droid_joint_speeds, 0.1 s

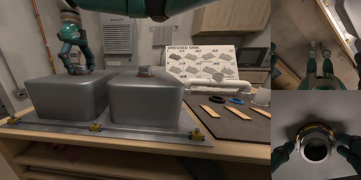R joints 97 47 -65 66 -90 98 -77, 591 -184 151, 0 1 -100, 45 -89 -1, 72, tips 0 -45 145, 12 44 147, -12 44 147. L joints 122 46 -66 77 -68 111 -25, 468 71 349, 0 0 -100, 0 -100 0, 126, tips 0 75 145, 12 -74 147, -12 -74 147. Torso joints 466. Base. Head -46 20. Camera 172 -67 196, 65 -67 -34, -72 -70 0

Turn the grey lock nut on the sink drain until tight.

[-0.01, 0.02, 0.01, 0.04, -0.02, -0.03, -2.06, 0.49, 0.000, 0.026, 0.000, 0.000, -0.023, 0.000, 0.000, -0.025, 0.000, 0.00, 0.00, 0.00, 0.00, 0.00, 0.00, 0.00, 0.00, 0.000, 0.000, 0.000, 0.000, 0.000, 0.000, 0.000, 0.000, 0.000, 0.000, 0.000, 0.000, 0.00, 0.00, 0.00]
